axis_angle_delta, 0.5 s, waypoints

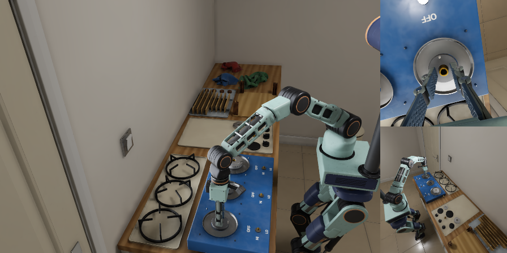R 490 450 957, -1 4 -100, 0 100 4, 32. Base. Camera 339 1294 1886, 24 -82 -51, -97 -25 -5

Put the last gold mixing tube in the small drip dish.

position: -0.2 -2.2 2.7; rotation: 0.16 -0.99 0.04 0.2
base: 0.0 0.0 0.0
